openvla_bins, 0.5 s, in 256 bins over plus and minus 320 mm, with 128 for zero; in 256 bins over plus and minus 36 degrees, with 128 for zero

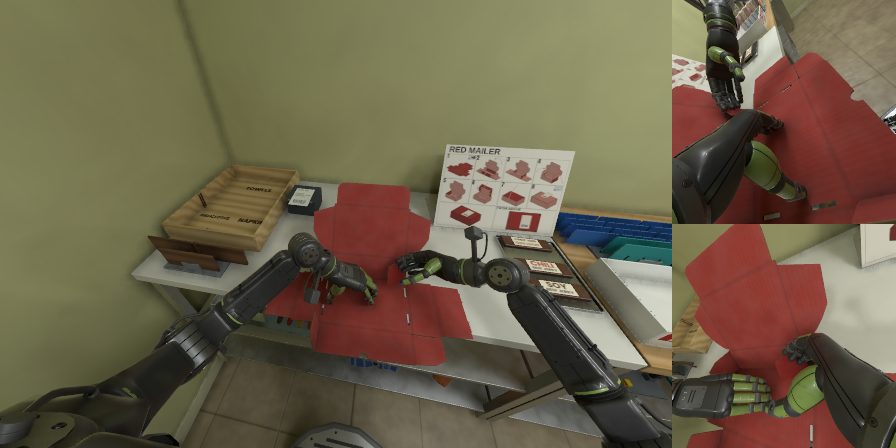R 179 126 599, -88 38 28, 15 -35 93, 76, tips 15 2 124, 22 94 125, 4 91 125, -13 92 122, -28 93 108. L 41 210 618, 2 75 66, -100 3 0, 96, tips 16 10 123, 21 -104 125, 4 -106 125, -13 -107 122, -28 -104 102. Base. Camera 580, 0 -75 -66

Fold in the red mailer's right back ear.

119 129 139 120 151 117 198 128 128 128 128 127 128 128 128 128 128 128 128 128 128 128 128 128 128 128 128 128 255 128 127 128 128 128 128 128 128 128 128 128 128 128 128 128 128 128 128
